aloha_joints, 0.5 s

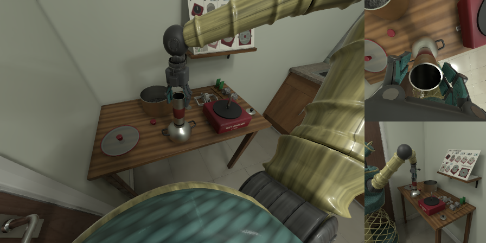R joints 156 45 36 127 -53 -70 99, 542 -221 265, -1 0 -100, -71 -71 1, 74. Torso joints 533. Camera 122 -36 602, 62 -30 -72, -44 -90 0
[2.730, 0.781, 0.633, 2.215, -0.930, -1.229, 1.725, 0.66, 0.533]

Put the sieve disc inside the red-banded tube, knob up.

[2.769, 0.784, 0.658, 2.177, -0.888, -1.292, 1.690, 0.66, 0.534]
